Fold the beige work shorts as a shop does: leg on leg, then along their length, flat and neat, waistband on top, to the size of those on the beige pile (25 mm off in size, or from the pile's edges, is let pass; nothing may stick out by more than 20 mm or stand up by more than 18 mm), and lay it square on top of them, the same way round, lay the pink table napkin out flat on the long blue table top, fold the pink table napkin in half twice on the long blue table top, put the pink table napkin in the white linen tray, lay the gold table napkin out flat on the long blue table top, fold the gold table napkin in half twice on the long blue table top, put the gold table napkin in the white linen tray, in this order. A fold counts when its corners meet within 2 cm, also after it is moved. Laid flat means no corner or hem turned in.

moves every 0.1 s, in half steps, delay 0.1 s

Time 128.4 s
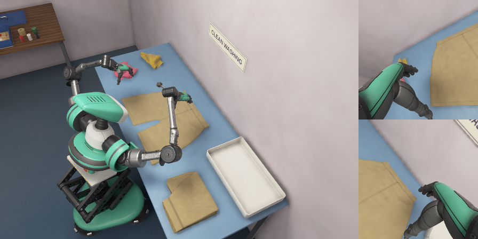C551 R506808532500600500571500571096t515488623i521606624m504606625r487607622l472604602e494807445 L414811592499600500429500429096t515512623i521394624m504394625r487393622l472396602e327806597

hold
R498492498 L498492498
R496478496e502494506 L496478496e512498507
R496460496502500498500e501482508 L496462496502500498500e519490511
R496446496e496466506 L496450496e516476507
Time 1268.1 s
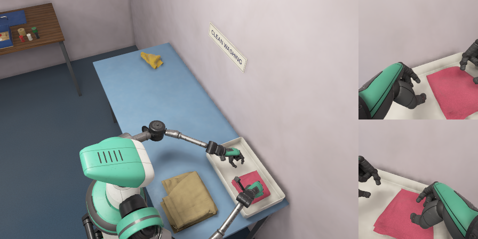C551 R607857423501588548590478537018t515524624i516570625m506543574r490540566l478539559e527836331 L594857458543585469413529460017t515476624i515431625m506456574r490460566l478461559e471816489

R497504510 L506502504500500494500
R495504510502502500500 L506504500500500494500
R495504510502502500500 L506504500500502494500e500502498
R495504510502504500500 L506502502499502492500e500502498
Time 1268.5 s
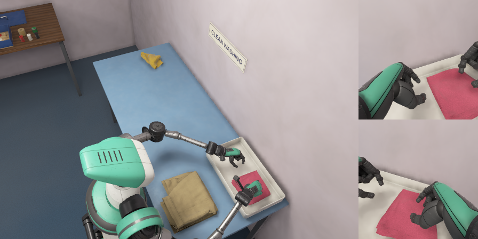C551 R606858425502587549591478535018t515524624i516570625m506543574r490540566l478539559e526837332 L596857458546583468414533461017t515476624i515431625m506456574r490460566l478461559e471817488

R497502510502504500500 L506502504499502492500
R497502510502504500500 L506504502499502492500
R497504510 L506504500500500494500
R495504510502502502500 L506504502500500494500
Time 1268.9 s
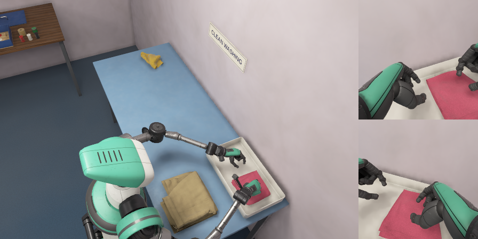C551 R606859428503586550592478532018t515524624i516570625m506543574r490540566l478539559e526838333 L598858459550580467415537462017t515476624i515431625m506456574r490460566l478461559e471818488

R495504510504502502500 L506504502497502492500
R495504510504504500500 L506504500497502492500
R497506508502504500500 L506504500499502492500
R497506508502504500500 L506506500499502492500
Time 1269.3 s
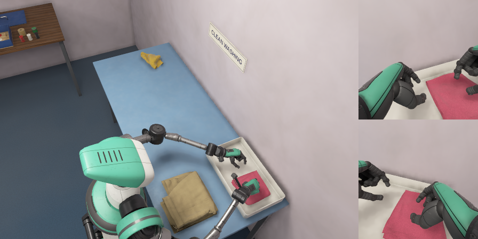C551 R605860430503585552593478530018t515524624i516570625m506543574r490540566l478539559e525839334 L599859459553578466417540462017t515476624i515431625m506456574r490460566l478461559e471821486

R497506508 L506506500499502490500
R495504510502504500500 L506504500499500490500
R495504508504504502500 L504506502499500492500
R495504508504504502500 L506506500497502492500
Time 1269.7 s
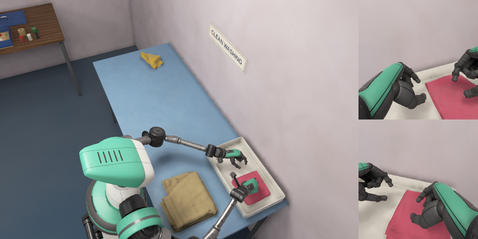C551 R604861432505585553594478527018t515524624i516570625m506543574r490540566l478539559e524840336 L601860459558574465419546463017t515476624i515431625m506456574r490460566l478461559e471825485

R497506508 L506506500499502492500
R497506508502502500500 L506506500500500494500
R495508508 L506506500
R495506508 L506506498
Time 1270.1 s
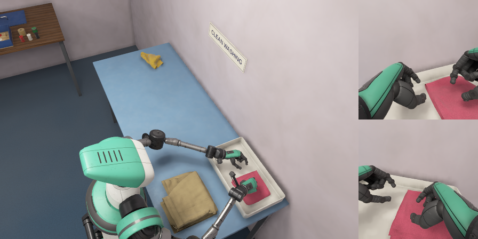C551 R603863434505583555594478525018t515524624i516570625m506543574r490540566l478539559e524841337 L602861459561571464421549463017t515476624i515431625m506456574r490460566l478461559e471829482

R495506508 L506506498
R497506508 L506508498
R497506508 L506508500
R497506508 L506508498
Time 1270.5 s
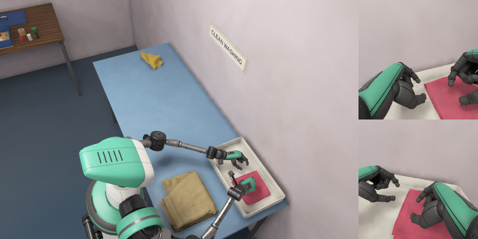C551 R603864436505583555594478525018t515524624i516570625m506543574r490540566l478539559e523842338 L604863458561570464421549463017t515476624i515431625m506456574r490460566l478461559e472829480

R495506508 L508506497
R495506508 L508506497
R495506508 L506508498
R496508506 L506508496
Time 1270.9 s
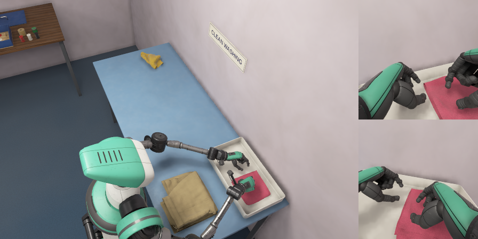C551 R602865437505583555594478525018t515524624i516570625m506543574r490540566l478539559e523843339 L605864458561571464421549463017t515476624i515431625m506456574r490460566l478461559e474829477

R496508506 L506508498
R496508506 L506508498
R496508506 L506508496
R496508504 L506508496
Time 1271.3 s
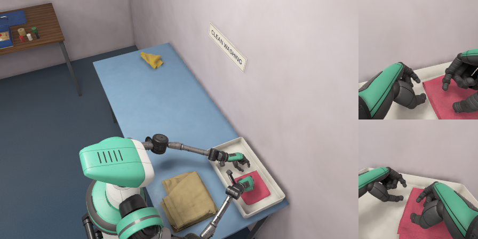C551 R601867439505583555594478525018t515524624i516570625m506543574r490540566l478539559e522844340 L606866457561570464421549463017t515476624i515431625m506456574r490460566l478461559e476829475

R496506504 L504510496
R496506504e502498500 L504508494
R496506504 L504508496
R498504502 L504506496
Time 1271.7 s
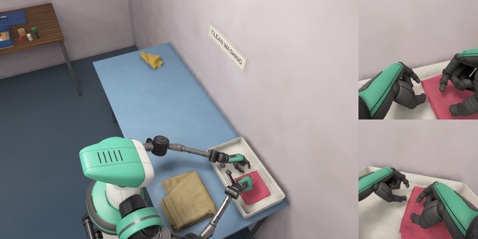C551 R600869440505583555594478525018t515524624i516570625m506543574r490540566l478539559e522844341 L608869456561570464421550463017t515476624i515431625m506456574r490460566l478461559e477829472

R498504502 L502504498
L500502500
hold
hold
hold
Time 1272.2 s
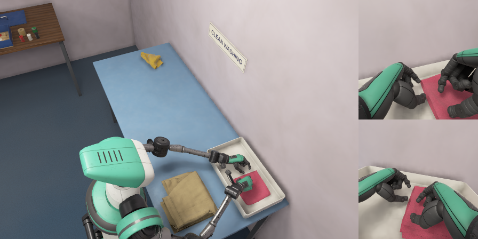C551 R600870440505583555594478525018t515524624i516570625m506543574r490540566l478539559e522844341 L608870456561570464421550463017t515476624i515431625m506456574r490460566l478461559e478829470

hold
L502500498
L502500496
R500500502 L502498494500502500500
R498500504 L502500494
R498500504 L504500494
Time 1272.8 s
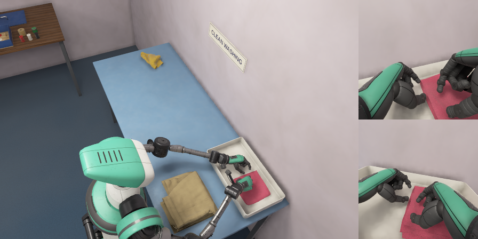C551 R600870440505583555594478525018t515524624i516570625m506543574r490540566l478539559e522844341 L608870455561570464421549464017t515476624i515431625m506456574r490460566l478461559e478829469

R498502504 L504502494500500498500
R500504502498500500500 L504500494
R500504504 L502504494
R500504504 L502504496
